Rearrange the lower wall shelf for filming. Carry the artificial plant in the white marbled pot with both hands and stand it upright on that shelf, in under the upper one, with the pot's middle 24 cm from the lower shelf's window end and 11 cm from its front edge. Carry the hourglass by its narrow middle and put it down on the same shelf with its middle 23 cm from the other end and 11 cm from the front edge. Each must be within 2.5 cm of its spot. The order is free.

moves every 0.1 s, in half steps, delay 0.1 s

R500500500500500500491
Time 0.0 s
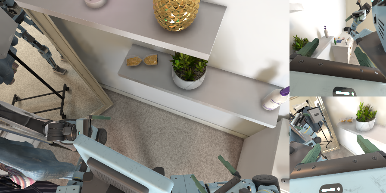C568 R532701253448529581585505553110e598747232 L442702286600507495493535407110e403773297

R497506515502498499500
R493514539502496499481
R491524565504492500500
R487530585506490499483
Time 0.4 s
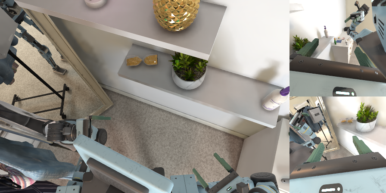C568 R530703261446527579583504556085e597753238 L442702286600507495493535407110e403773297

R484534593508488498500
R484534596508488498488
R480534598507490496500
R475534596507490492492
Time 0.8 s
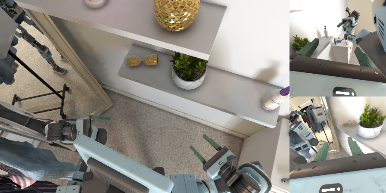C568 R526711282439524576578499563059e592767250 L442702286600507495493535407110e403773297

R469536594505492488500
R467534593505492484495
R465532590503492480500e504484503
R465528581503494479500e512460494
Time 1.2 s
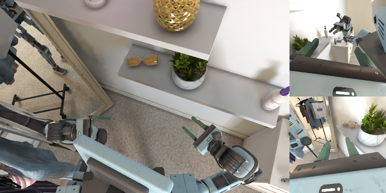C568 R518718303437530572572488568046e591769252 L442702286600507495493535407110e403773297

R468526574503496480497e505460509
R466528575503496479500e482482554
R464528579502496477500e464494583
R457528584502496472500e455492588
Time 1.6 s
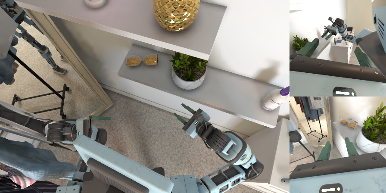C568 R510725320440539570566474570043e588764262 L442702286600507495493535407110e403773297

R455530588503496470497e446490588
R455530588503496467500
R453532589502496465500
R453530589502496463500
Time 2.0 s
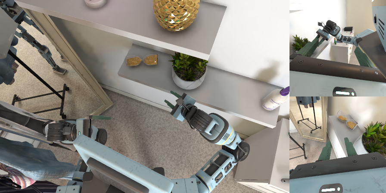C568 R499731339449552569555458572040e575761280 L442702286600507495493535407110e403773297

R454530586500496464500
R453528584502496463500
R454528586502498463500
R454528586502498463500
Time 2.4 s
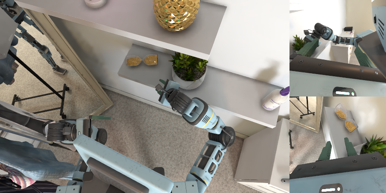C568 R488738358463564567538444574040e560756294 L442702286600507495493535407110e403773297

R454528586502496463500
R453528589502496463500
R453528589502498463500
R454526586502498465500
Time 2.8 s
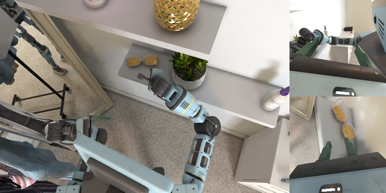C568 R477744377480572567518436574040e542749303 L442702286600507495493535407110e403773297

R455524583502496468500
R465520567503498474500
R476514550502500481500
R489506528502500490500
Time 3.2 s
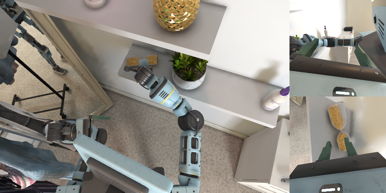C568 R469749391494574567503433574040e524743307 L442702286600507495493535407110e403773297

R498500510
hold
hold
R500514518
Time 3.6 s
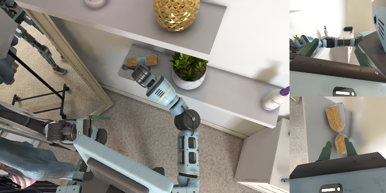C568 R469749393495573568502432573040e523742307 L442702286600507495493535407110e403773297

R497526533
R495534538500502500500
R495532538
R498530535
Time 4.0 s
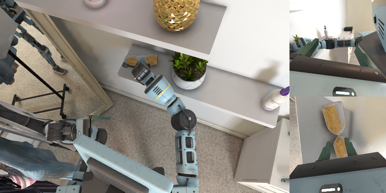C568 R468755400495573568503432573040e517743307 L442702286600507495493535407110e403773297

R497526529
R499526525
R498526523
R499522521
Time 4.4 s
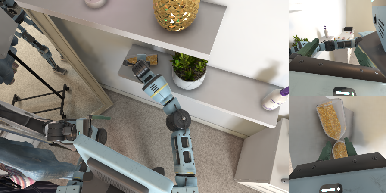C568 R467761406495573568503432573040e511744307 L442702286600507495493535407110e403773297

R497518517
R498510510
R499504503
hold
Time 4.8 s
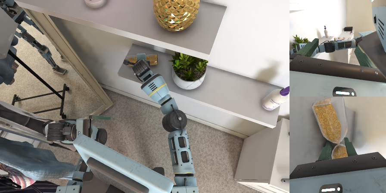C568 R467763409495573568503432573040e508744307 L442702286600507495493535407110e403773297

R500500500500500500482
R500500500
hold
hold
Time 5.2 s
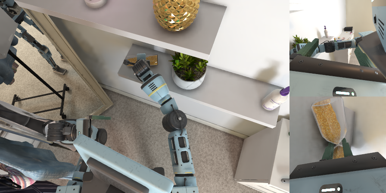C568 R467763409495573568503432573026e508744307 L442702286600507495493535407110e403773297

hold
R500502500500500500495
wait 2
R500480496
R501460488498502501500
R503454467500506500500
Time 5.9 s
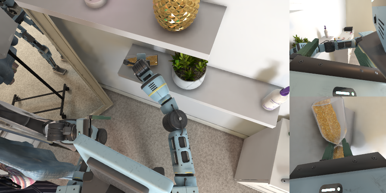C568 R467759408495573568503432574026e508742307 L442702286600507495493535407110e403773297

R510466444500508500500
R517476427500510500500e570520501
R522482410498514501500
R526486397497516499500
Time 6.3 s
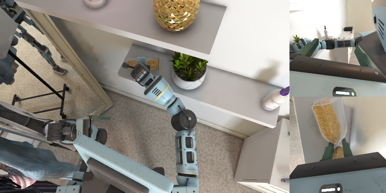C568 R470754392501573568509432573026e523745307 L442702286600507495493535407110e403773297

R533486396497516499500
R542488400497516499500
R553488406498516501500e571490482
R564492414498514501500e585470473
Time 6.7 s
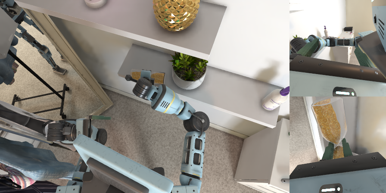C568 R479752370509574567518433572026e538746304 L442702286600507495493535407110e403773297

R576492419497512499500e590464466
R584494426497510499500e594460455
R590496434497508499500e594464446
R594496441500508500500e589482441
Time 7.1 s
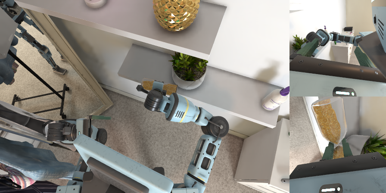C568 R497751355514574566523433571026e558738294 L442701286600507495493535407110e403772297

R596500447500506500500
R599498452499506498500
R601498456499506498500
R602498462500506500500
